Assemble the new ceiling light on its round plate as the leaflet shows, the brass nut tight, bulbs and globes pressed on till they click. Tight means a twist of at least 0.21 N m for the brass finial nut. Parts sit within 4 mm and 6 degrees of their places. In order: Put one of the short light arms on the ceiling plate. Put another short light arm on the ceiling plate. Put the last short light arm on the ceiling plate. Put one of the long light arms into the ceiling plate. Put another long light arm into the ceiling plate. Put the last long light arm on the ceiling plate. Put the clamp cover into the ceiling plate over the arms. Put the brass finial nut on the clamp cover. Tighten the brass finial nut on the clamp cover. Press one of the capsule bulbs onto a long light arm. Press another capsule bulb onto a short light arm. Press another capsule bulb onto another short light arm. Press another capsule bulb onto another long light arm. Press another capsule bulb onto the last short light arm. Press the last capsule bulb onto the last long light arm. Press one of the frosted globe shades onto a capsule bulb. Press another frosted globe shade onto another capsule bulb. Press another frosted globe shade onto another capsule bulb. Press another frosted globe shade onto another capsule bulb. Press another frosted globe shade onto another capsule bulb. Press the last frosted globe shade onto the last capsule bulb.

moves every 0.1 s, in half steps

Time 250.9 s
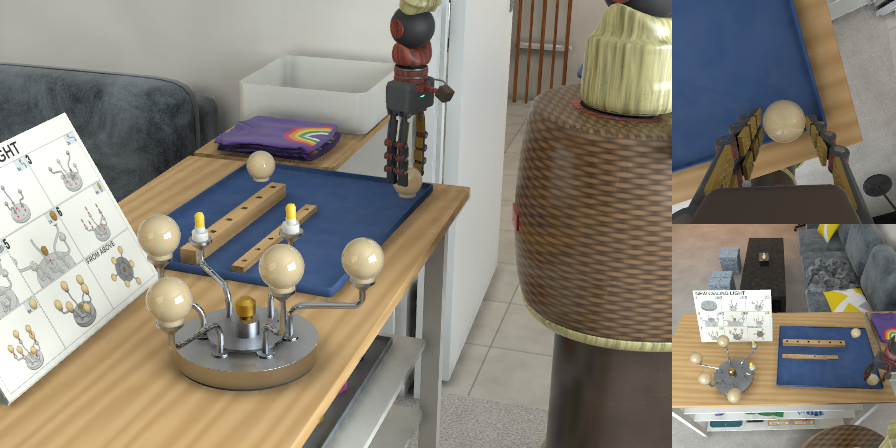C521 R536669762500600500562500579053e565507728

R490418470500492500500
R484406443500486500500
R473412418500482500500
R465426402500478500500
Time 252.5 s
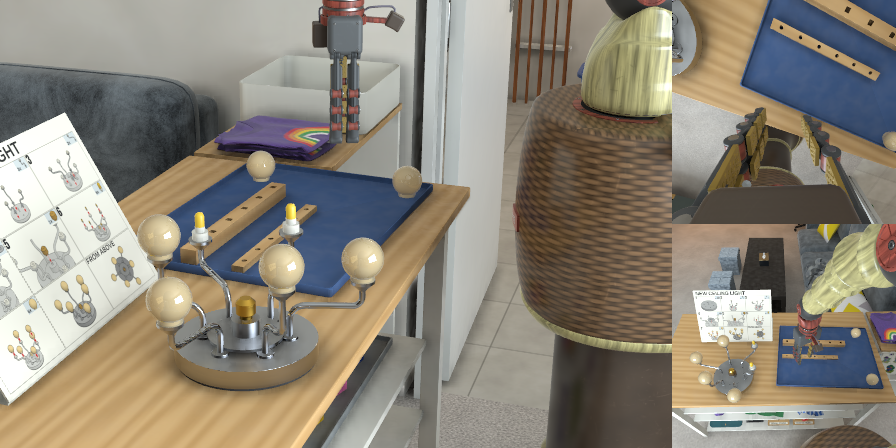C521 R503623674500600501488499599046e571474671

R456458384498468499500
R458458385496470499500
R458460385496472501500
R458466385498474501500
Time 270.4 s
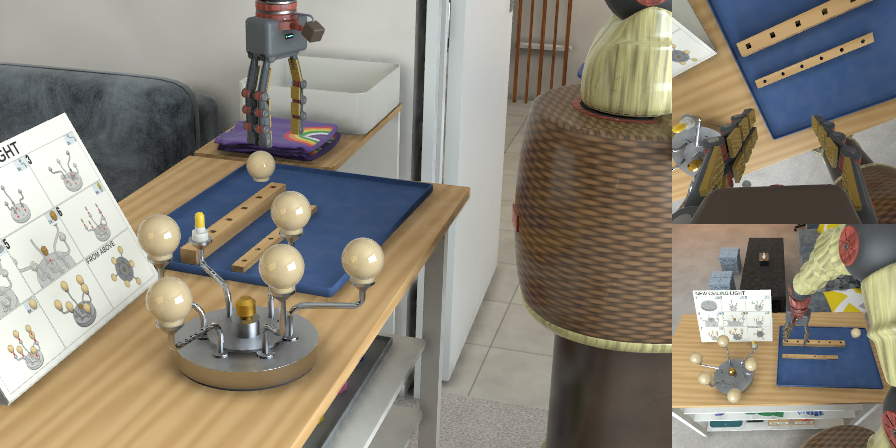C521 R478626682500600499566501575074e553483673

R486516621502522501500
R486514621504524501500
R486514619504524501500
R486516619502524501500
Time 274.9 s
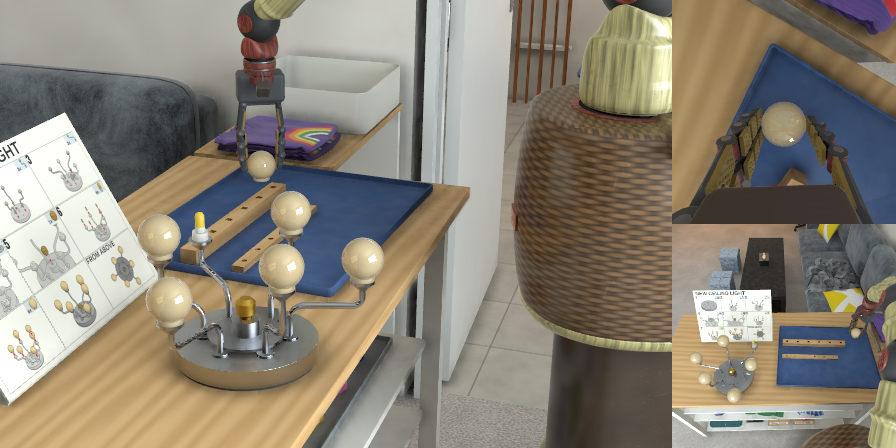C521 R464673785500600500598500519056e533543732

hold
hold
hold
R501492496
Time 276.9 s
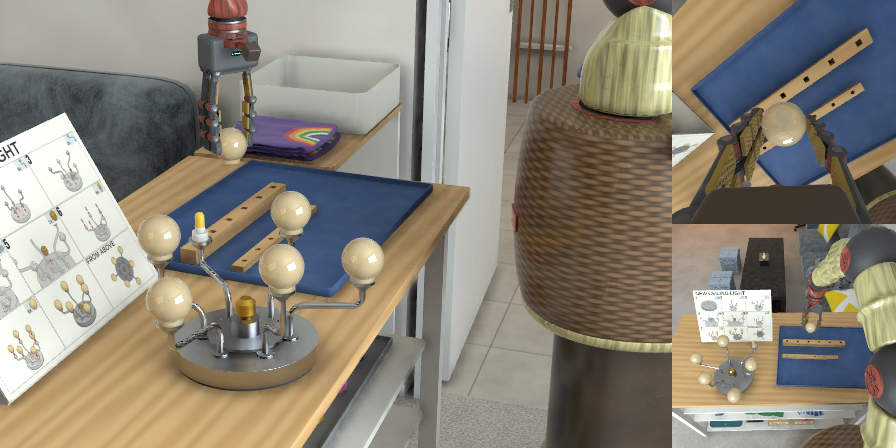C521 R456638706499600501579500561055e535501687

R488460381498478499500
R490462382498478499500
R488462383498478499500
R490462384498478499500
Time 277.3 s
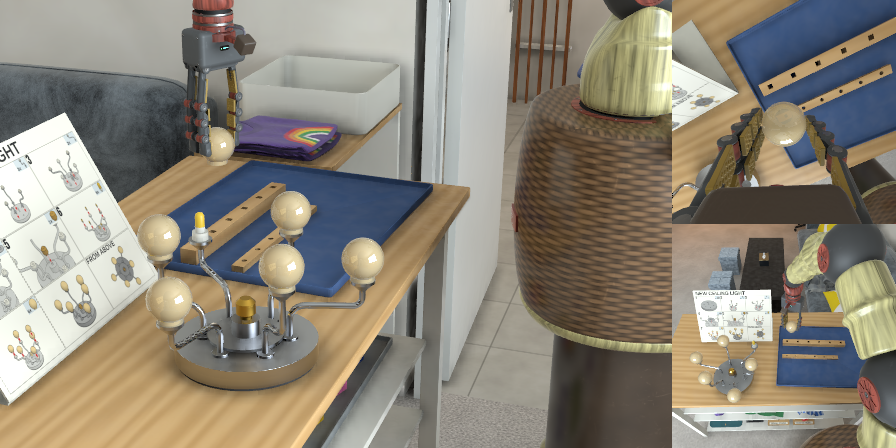C521 R453630680500600500568500573055e537496673

R490462384498480499500
R490462382498482499500
R488470381498484501500
R487482385498484501500
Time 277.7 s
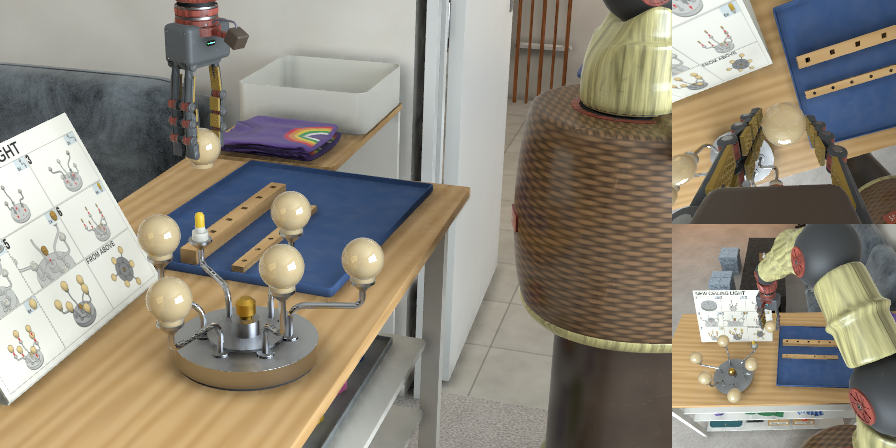C521 R451623654500600500557500582055e538494661

R491508399498486499500
R494532419498490499500
R498546453498494501500
R499544483498496501500
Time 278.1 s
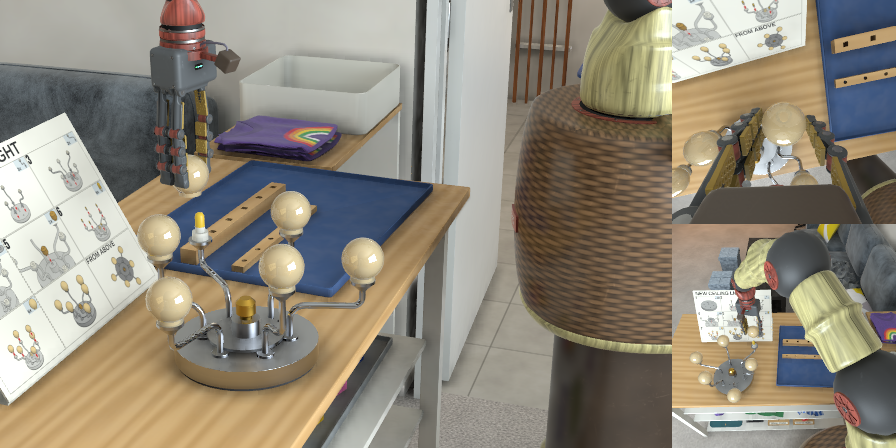C521 R449629635500600500550500586055e534499652

R502524501
R505506506
hold
hold
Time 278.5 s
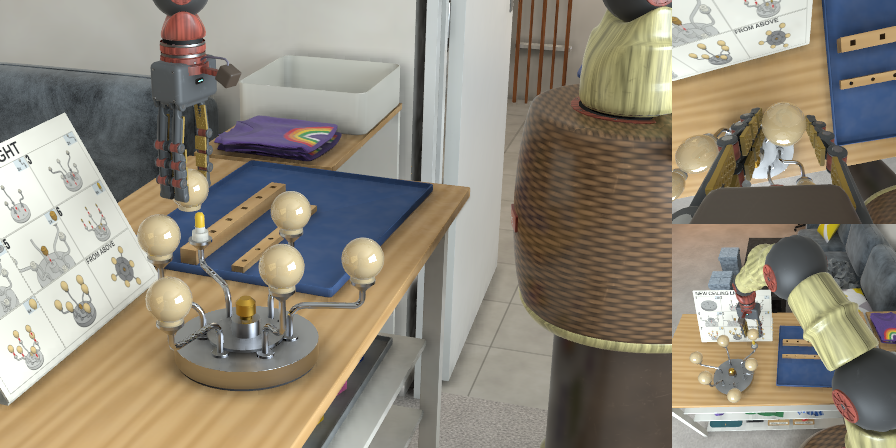C521 R449633635500600499550501587055e533501651

hold
hold
R501496504
R502496507
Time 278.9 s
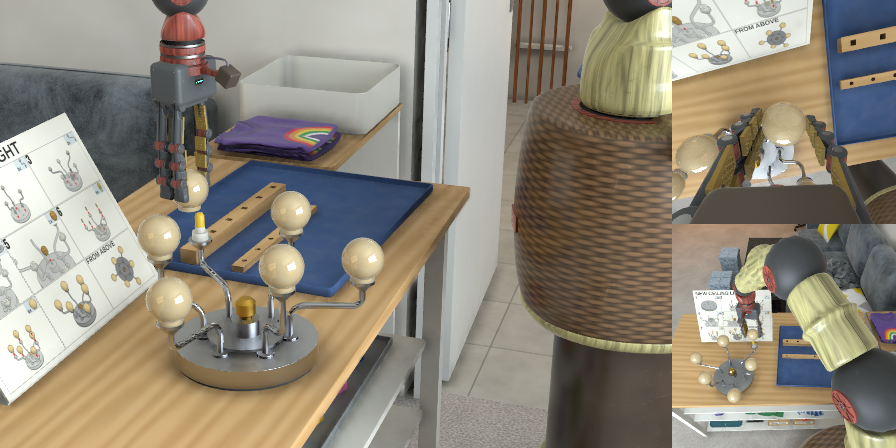C521 R448633635500600499550501587055e533501651

hold
hold
hold
R516502495
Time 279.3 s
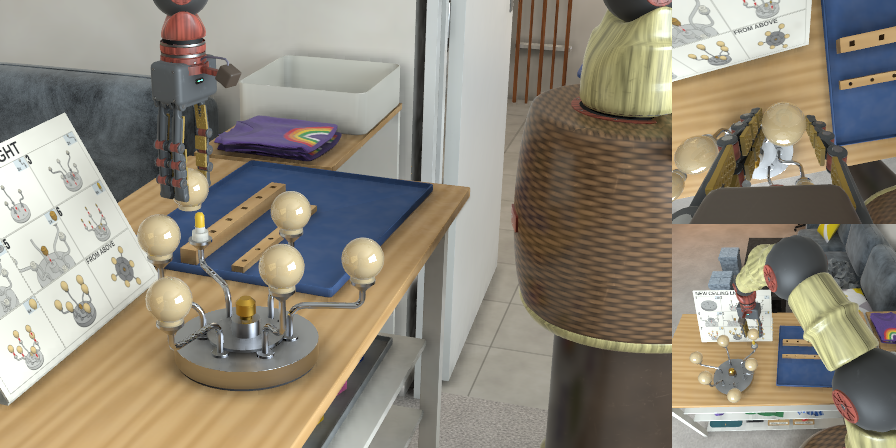C521 R449633636500600499550501587055e533501652

R528510490
R523520492
R511524497
R504528501
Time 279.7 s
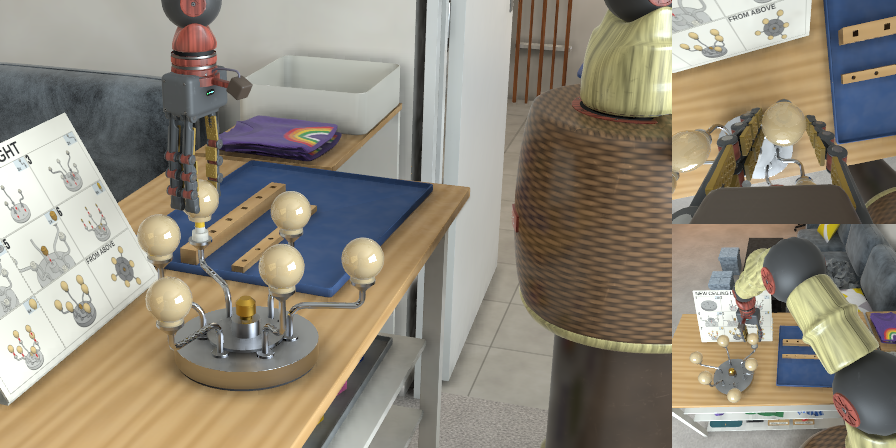C521 R452637634500600499550501587055e533502650

R501526502500496500500
R501518502500480500500
R502508501499460502500
R504500501499432502500
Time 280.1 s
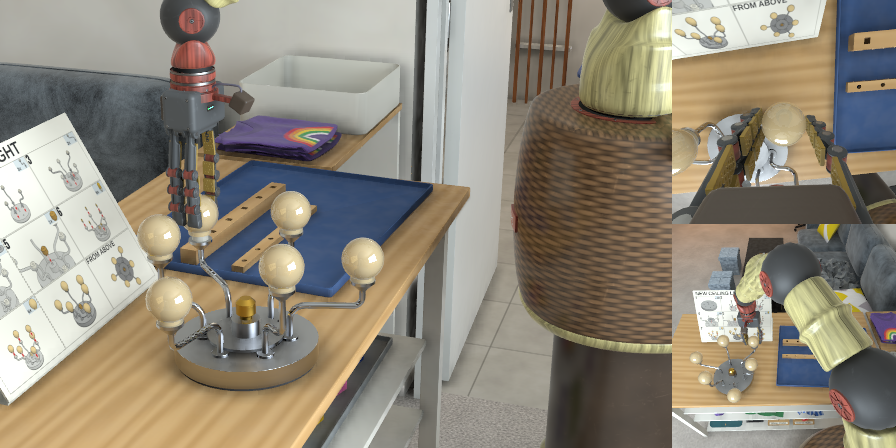C521 R452642634500600499536501593055e531504650

R505498504499410502500
R503498503500402500500
R501498502500406500500
R499500502500438500500
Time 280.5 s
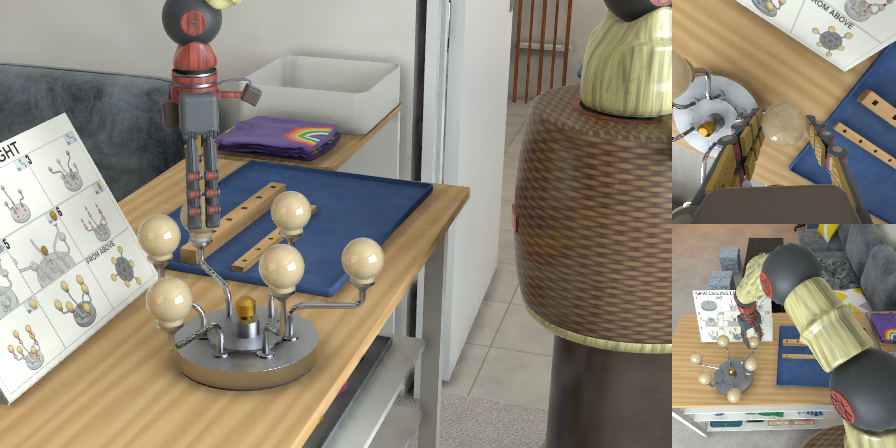C521 R452643634500600499467501594055e531505650

R501500502500474500500
R504498501500492500500
R504496501
hold
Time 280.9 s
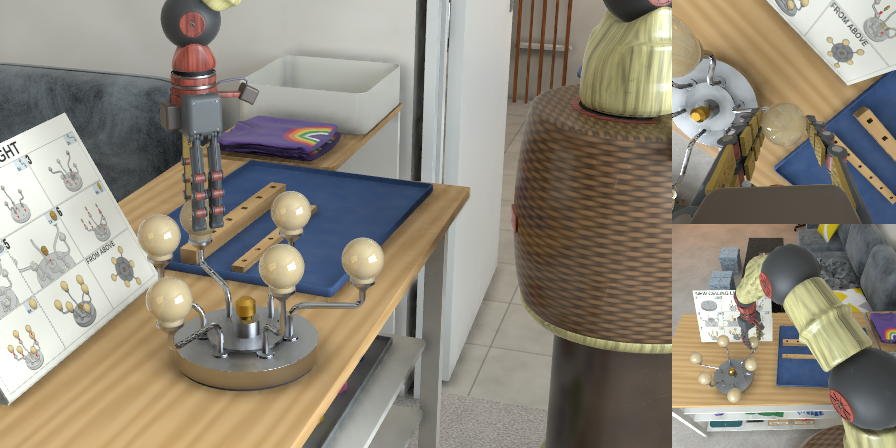C521 R452643634500600500456500590055e531505650

hold
hold
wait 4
R504502501
R506510502
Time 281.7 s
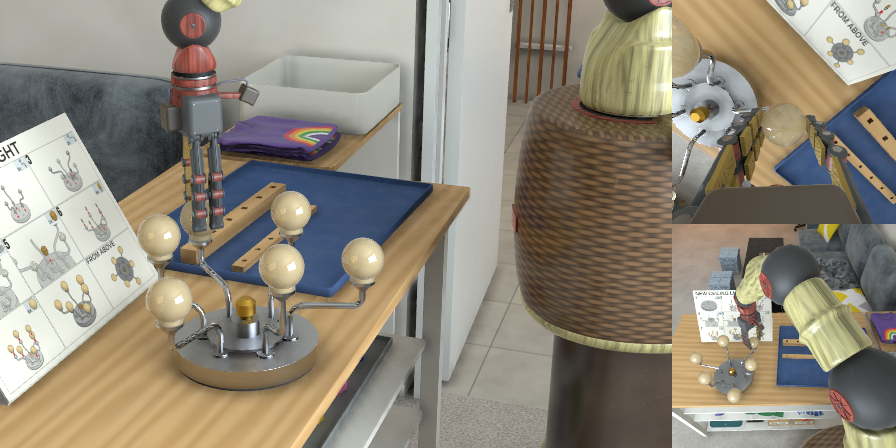C521 R452644634500600500456500590055e531505650

R506518502
R508524500
R510530501
R511536499
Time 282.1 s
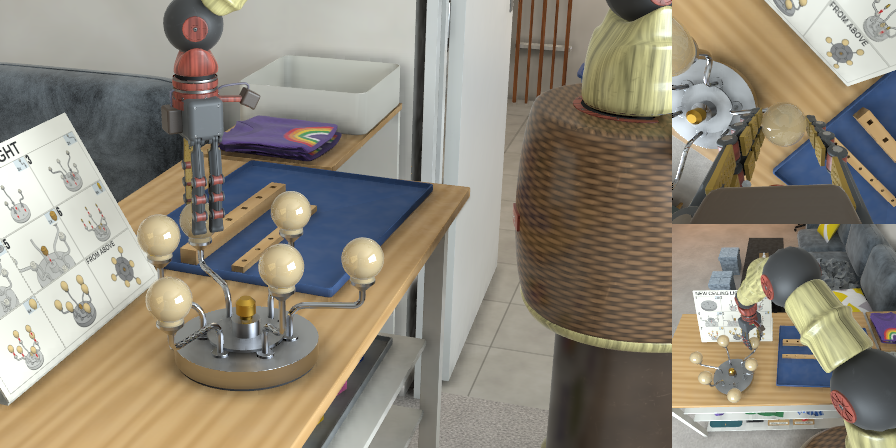C521 R452645634499600499456500590055e530507650

R511536499
R513532498
R511520497
R509508499
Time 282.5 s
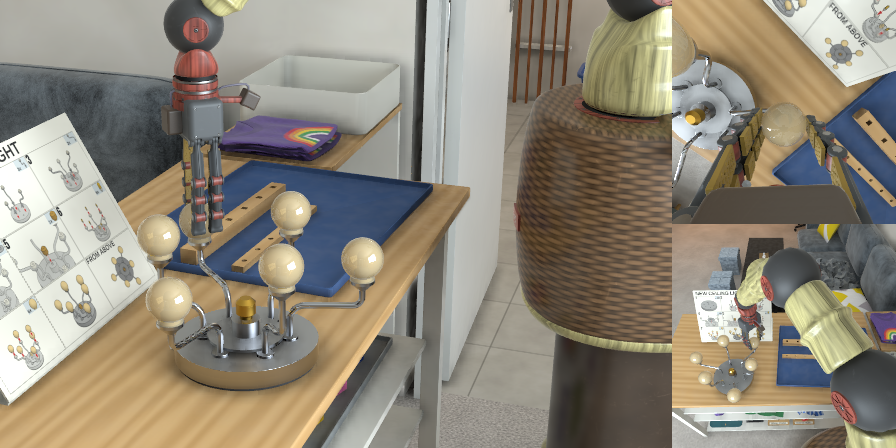C521 R452645634498600500456499590055e530507650

R509498499
R509492499
R508490500
hold
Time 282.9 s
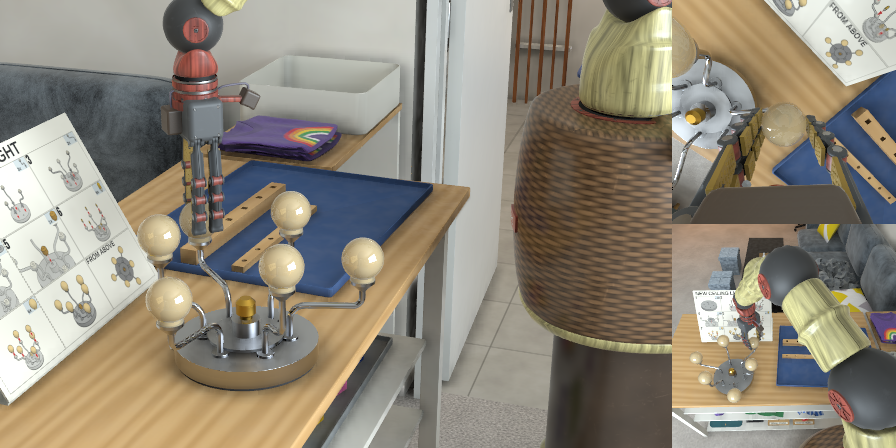C521 R452645634499600502456498590054e531506649

R506492502
hold
R504492501495500496535
R504494501
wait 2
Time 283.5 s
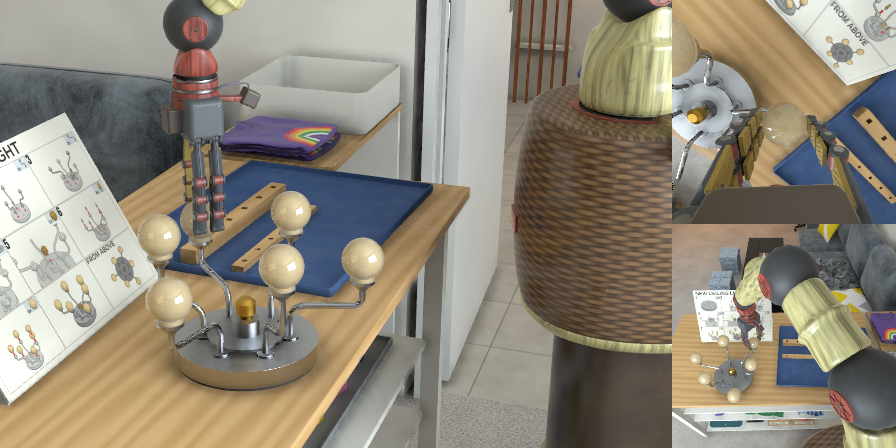C521 R452644634499600501456499590060e531505649

R503492503
R501470502
R501438502
R508408502
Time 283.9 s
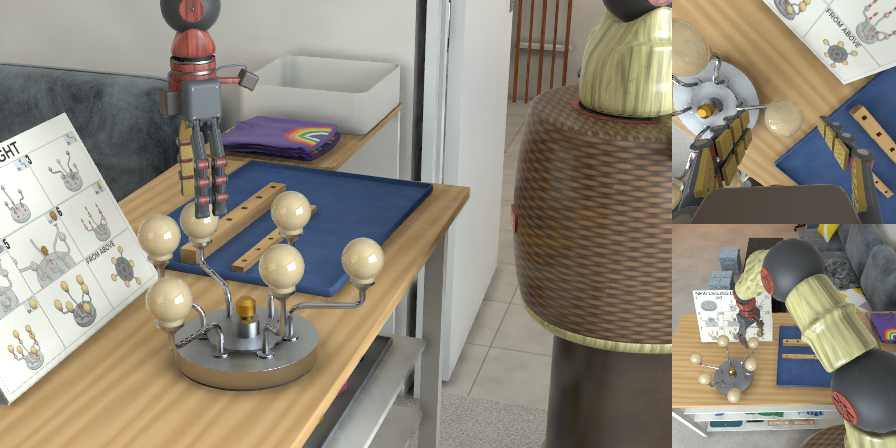C521 R452636634500600500456500590090e533502650

R522394505
R549402511
R574422517
R576450517
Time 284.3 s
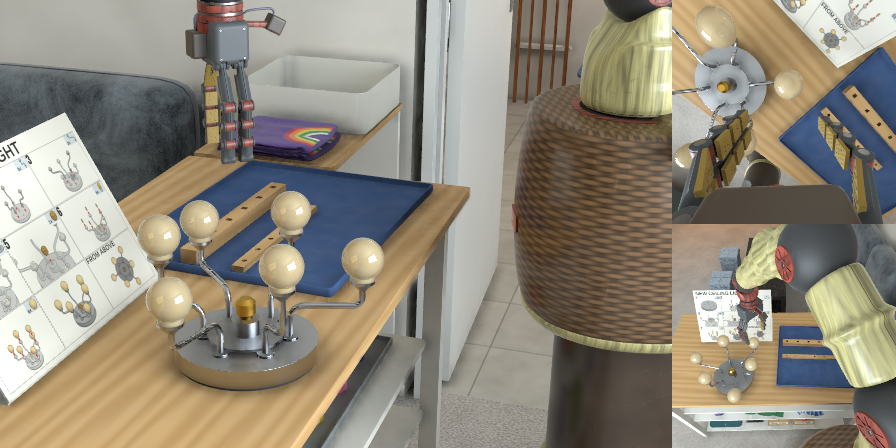C521 R464617636499600499456500590090e546487653

R561474512
R533492508
hold
hold
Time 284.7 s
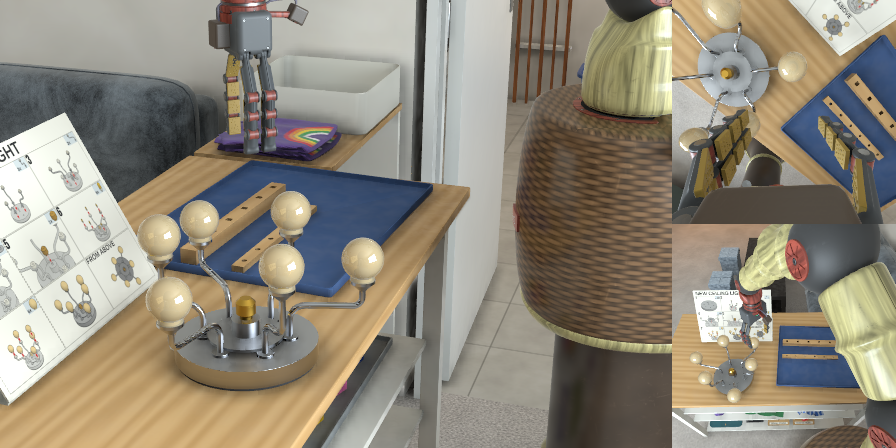C521 R469615637500600499456500590090e552482654

hold
hold
hold
R508494502
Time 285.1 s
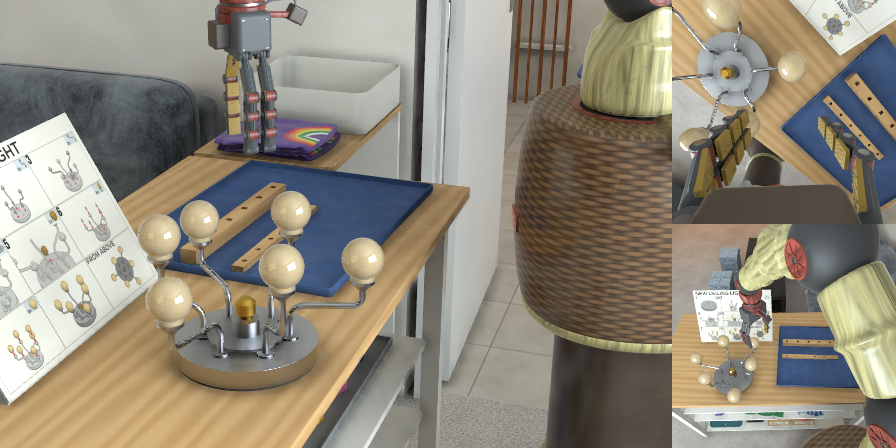C521 R470615637500600500456501590090e552482654

R506494502
hold
hold
hold
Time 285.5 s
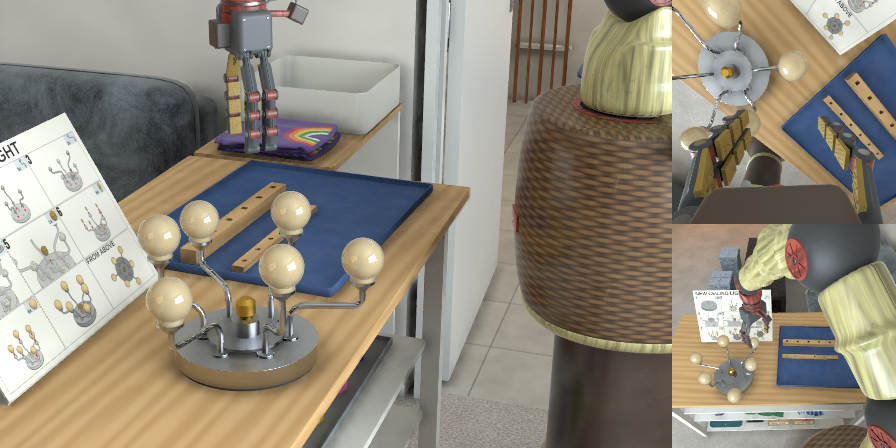C521 R470615637500600500456501590090e553482654

R503496503
hold
hold
hold
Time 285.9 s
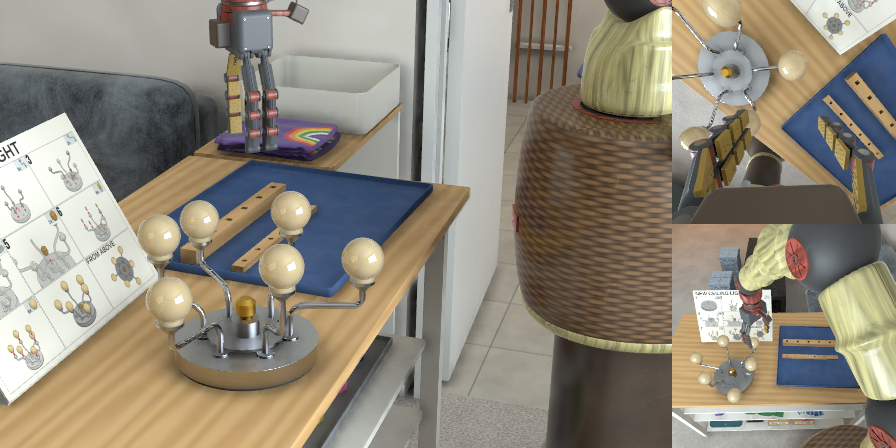C521 R470615637500600500456501590090e553482654

hold
hold
hold
hold
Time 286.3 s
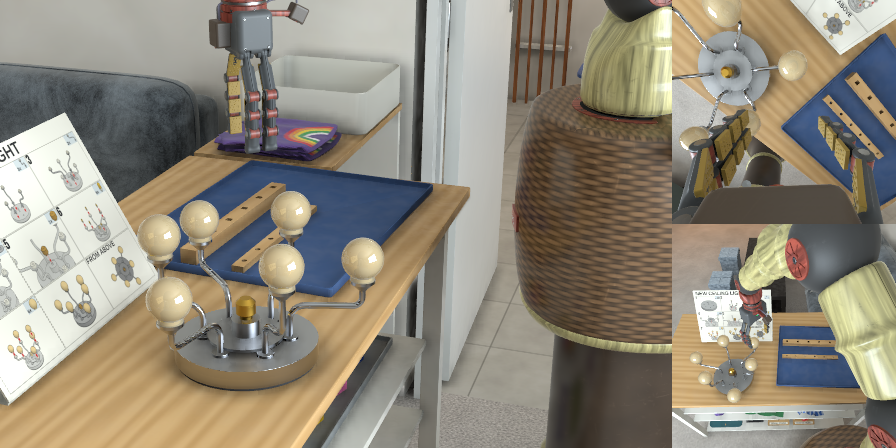C521 R470615637500600500456501590090e553482654

done
